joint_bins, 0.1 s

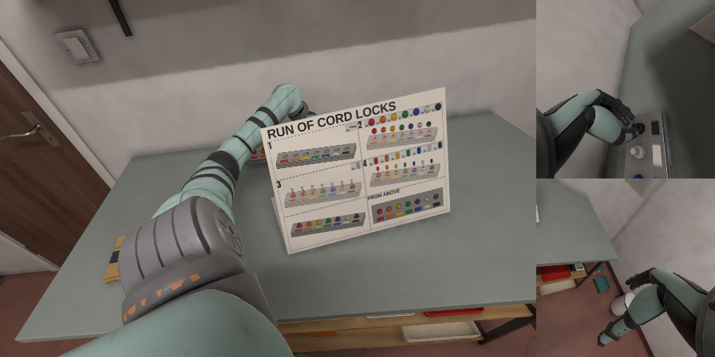R joints 104 82 -65 132 -129 103 -136, 428 -185 278, -1 0 -100, 100 0 -1, 81, tips 13 -10 103, 18 89 104, 3 90 105. L joints 23 63 14 67 83 -79 11, 509 628 56, 1 0 -100, -99 -17 0, 13, tips 12 -27 104, 20 -52 106, 6 -52 105. Torso joints 227. Base. Head 62 39. Camera 107 77 517, 26 68 -68, 88 -46 -13

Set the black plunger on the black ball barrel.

128 128 128 128 128 128 128 255 128 128 128 128 128 128 128 128 128 129 130 128 129 130 125 131 42 128 128 128 128 128 128 128 128 128 128 128 128 128 128 128
